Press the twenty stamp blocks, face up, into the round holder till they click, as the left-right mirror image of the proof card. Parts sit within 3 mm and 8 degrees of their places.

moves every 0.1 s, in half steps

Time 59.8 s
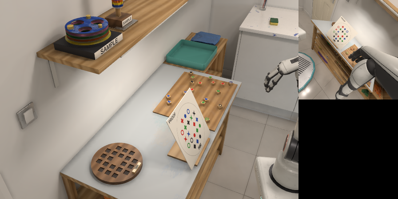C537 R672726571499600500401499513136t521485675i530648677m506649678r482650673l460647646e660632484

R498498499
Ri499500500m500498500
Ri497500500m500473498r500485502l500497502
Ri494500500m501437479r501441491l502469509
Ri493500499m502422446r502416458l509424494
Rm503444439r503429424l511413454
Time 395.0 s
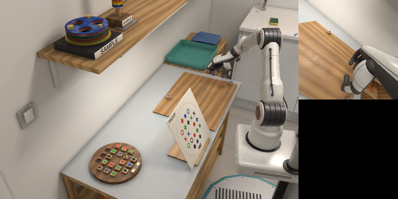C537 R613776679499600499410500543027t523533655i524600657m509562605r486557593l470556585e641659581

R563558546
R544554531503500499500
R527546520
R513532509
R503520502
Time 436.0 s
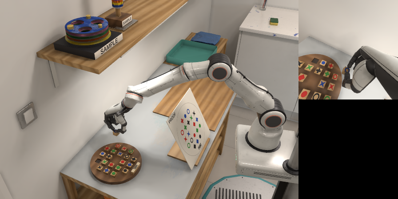C537 R447776543503599488419509557009t524543655i525584657m509562598r486558587l470557578e571665528

R427524407498490503500
R430524409498490503500
R438526419496492502500
R447526430498494503500
R461526446498494503500
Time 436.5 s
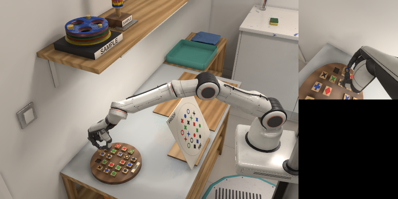C537 R430783520504599487414510551009t524543655i525584657m509562598r486558587l470557578e559683519

R471524460
R482520479
R494512491
R498504499499498502500
hold
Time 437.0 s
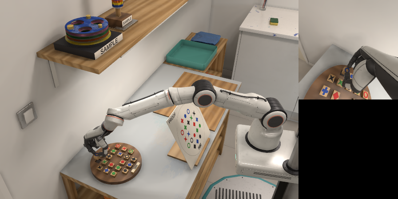C537 R426788515504599487413510549009t524543655i525584657m509562598r486558587l470557578e555691516

R502498504499500502500
hold
hold
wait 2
R502498501
R502502501
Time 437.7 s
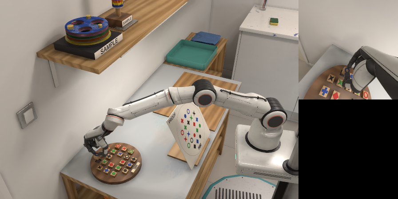C537 R426788515503599486413509549009t524543655i525584657m509562598r486558587l470557578e555691517

R503510502498500503500
R506516502
R506518502496500502500
R503516502
R502512504
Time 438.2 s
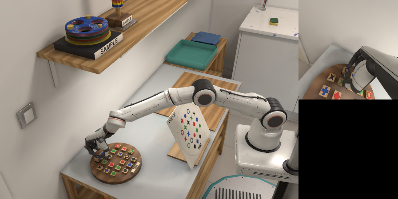C537 R427793516501599484413509549009t524543655i525584657m509562598r486558587l470557578e555691517

R502508501
R501508503
R502508501508500503500
R502504497517500506500
R503500492519500507500
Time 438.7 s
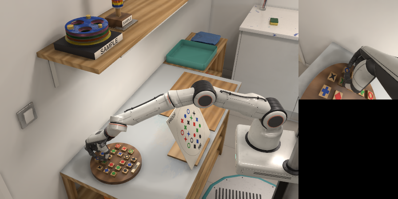C537 R427795515499600492413503549009t524543655i525584657m509562598r486558587l470557578e555691516

R503498495
hold
hold
hold
hold
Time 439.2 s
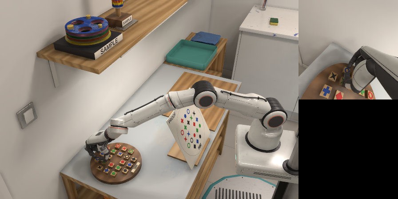C537 R427795515498600495413501549009t524543655i525584657m509562598r486558587l470557578e555691514

hold
hold
R505496503
R507496504
hold
hold
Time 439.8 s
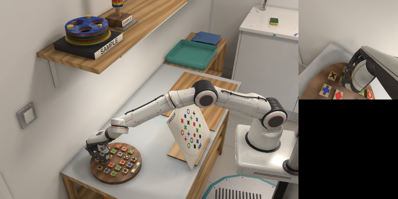C537 R427795516498600495413501549009t524543655i525584657m509562598r486558587l470557578e556690514

R502496501t501503499m500500499r500501499
Rt500501499i500499499
Rt500499500i500501500m500500501r500499500
R502496501m500500501r500499500
R502494501t500498500i500502500
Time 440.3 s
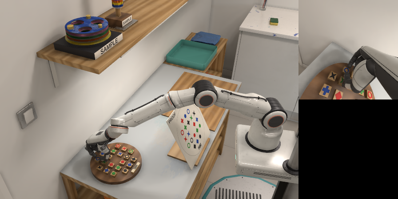C537 R427795516498600495413501549010t524543655i525585657m509562598r486557586l470557578e556690514

R502492501t500495500i499508500m500500503r500500503l500500502
R498486503503498499500t499490500i498513499
R494484506t499490501i498513499m499500506l500500502
R485488509504498498500t499494500r500500503l500500502
R476494515506498499500t500499499l500500502
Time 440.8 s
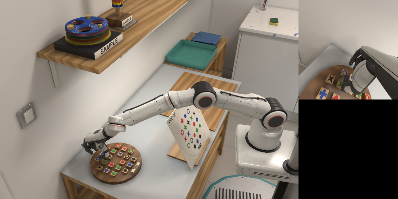C537 R425792517499600497412500548027t523532656i523599656m509562604r486557590l469557581e555692514

R476502515506498499500m500500502r500500503l500500502
R481506511506498499500r500500503l501500502
R491512506503498499500
R501520503l501499501
R504524500l500499501
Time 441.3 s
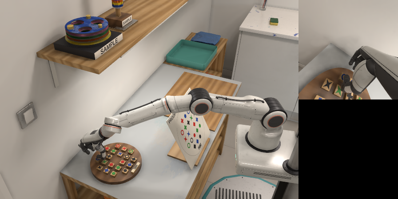C537 R421795519500600500411500547027t523533653i523600656m509562606r486557594l470556584e552701515

R507532500t500500501l500499501
R509540501
R511548502t501499504
R509548504
Rt501498506
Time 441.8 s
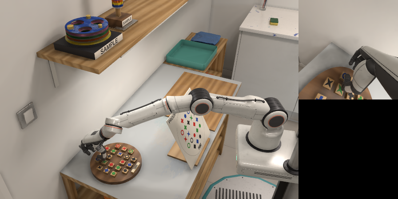C537 R421796519500600499411501546025t523535650i523600656m509562606r486557594l470555585e552702515

Rt501497507
Rt501496508
R507540504t500492512i499503503
R501512506t501484520i498508513
R497482505t498481525i498512521
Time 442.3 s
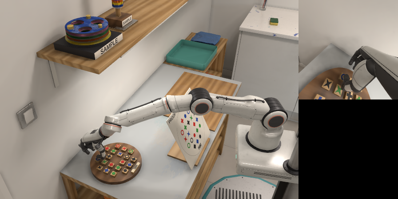C537 R421793519501600499411501546029t524534662i522607666m509562606r486557594l470555585e552701515

R501464503t497476521i499511516
R512454500t500476512i500507508
R525436502t500484503
R535410508t499500499i500502500
R552412512t498504498
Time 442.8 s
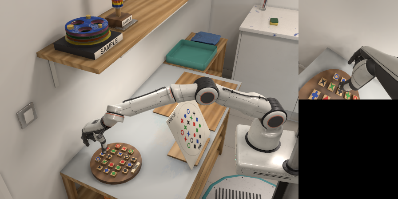C537 R426776520499600500412499547055t522513678i521617678m509562606r486557594l470555585e557687515

R564428515t499504498
R575442517
R583452518
R591462521
R593470522
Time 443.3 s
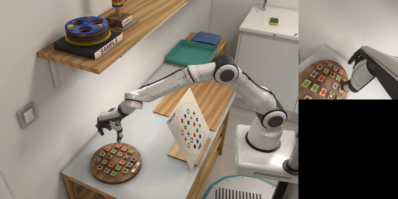C537 R447762525498600500411499547053t521516676i521617678m509562606r486557594l470555585e575661517

R592480524
R593484522
R590490520
R582494520
R567498517
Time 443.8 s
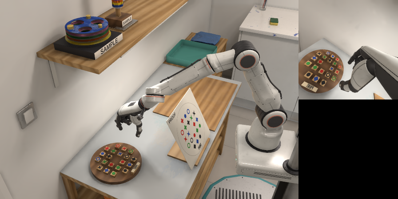C537 R470759530499600500411499547053t521515676i521617678m509562606r486557594l470555585e594646520

R553498513
R537500509
R522500507
R512500503
R504498500
